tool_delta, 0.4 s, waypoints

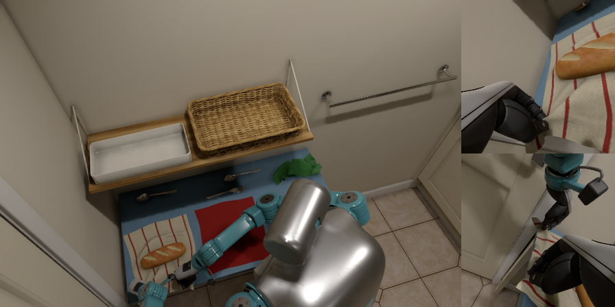R -210 1353 421, 2 99 -14, -100 2 -3, 0, tips 15 46 122, 21 54 125, 3 51 124. L -370 1355 385, 1 100 -3, 88 -2 -47, 0, tips 17 -44 123, 21 -57 125, 5 -54 124. Base. Camera 1386, -3 79 61, 100 3 0

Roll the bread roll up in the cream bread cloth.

R524495498503511500501t505530483i498478489m501492496 L483516496496497500500t503469482i499525488m501511495
